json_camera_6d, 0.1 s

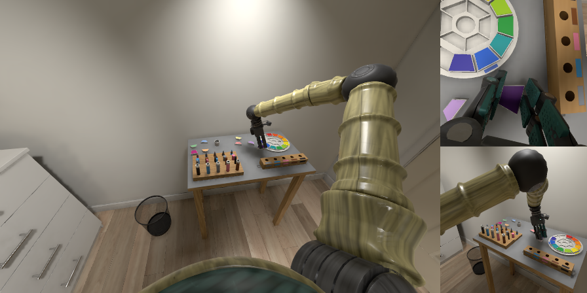R 279 -17 968, 37 78 51, -13 58 -80, 34. Camera 666, 0 -78 -62
{"arm": {"position": [0.279, -0.017, 0.968], "rotation": [0.921, -0.229, -0.315, -0.129, 0.583, -0.802], "gripper": 0.034}}

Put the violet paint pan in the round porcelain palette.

{"arm": {"position": [0.289, -0.039, 0.985], "rotation": [0.822, -0.030, -0.569, -0.479, 0.506, -0.717], "gripper": 0.026}}
